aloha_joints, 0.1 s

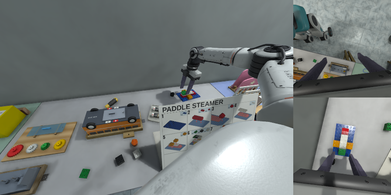R joints 101 68 -118 62 -78 77 94, 467 -589 76, 0 0 -100, -97 23 0, 58. L joints 39 121 -18 121 -56 97 -162, 254 432 305, 0 0 -100, 0 100 0, 128. Torso joints 357. Base. Head -33 43. Camera 139 -45 531, 61 -40 -68, -55 -84 0
[0.673, 2.117, -0.306, 2.118, -0.982, 1.695, -2.823, 1.00, 1.771, 1.192, -2.060, 1.074, -1.357, 1.342, 1.637, 0.46, 0.357, 0.000, 0.000, 0.000, -0.579, 0.751]

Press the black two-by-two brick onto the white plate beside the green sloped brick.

[0.673, 2.117, -0.307, 2.118, -0.983, 1.695, -2.823, 1.00, 1.853, 1.221, -2.040, 1.255, -1.421, 1.412, 1.675, 0.46, 0.357, 0.000, 0.000, 0.000, -0.577, 0.751]
